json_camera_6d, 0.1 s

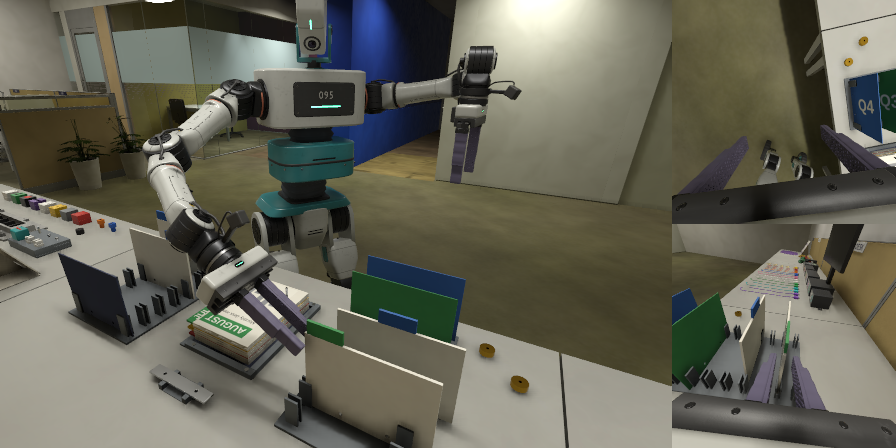R -53 179 548, 74 65 -17, -47 33 -82, 27. L 323 -131 894, -1 93 38, -53 31 -79, 128. Base. Camera 512, 1 -93 -38
{"right": {"position": [-0.053, 0.179, 0.548], "rotation": [0.473, -0.691, -0.547, -0.470, 0.327, -0.820], "gripper": 0.027}, "left": {"position": [0.323, -0.131, 0.894], "rotation": [0.849, 0.208, -0.485, -0.528, 0.314, -0.789], "gripper": 0.128}, "base": [0.000, 0.000, 0.000]}

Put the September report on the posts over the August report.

{"right": {"position": [-0.048, 0.188, 0.548], "rotation": [0.473, -0.691, -0.547, -0.471, 0.327, -0.819], "gripper": 0.027}, "left": {"position": [0.323, -0.131, 0.894], "rotation": [0.849, 0.208, -0.485, -0.528, 0.314, -0.789], "gripper": 0.128}, "base": [0.000, 0.000, 0.000]}
